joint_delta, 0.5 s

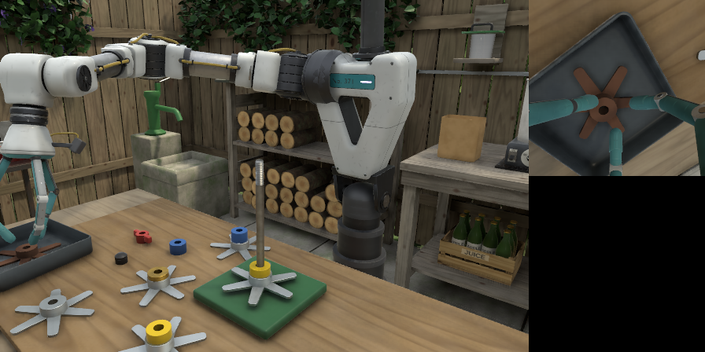R joints 107 48 -105 91 96 -69 7, 719 -262 60, 22 15 -96, 78 56 27, 40, tips 0 -31 198, 22 11 199, -21 11 198. Torso joints 292. Base. Camera 873 512 376, -67 -68 -29, -71 70 -1

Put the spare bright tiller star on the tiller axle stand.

R499388513481501497568506t500502501i504503501m496503501 B500500500
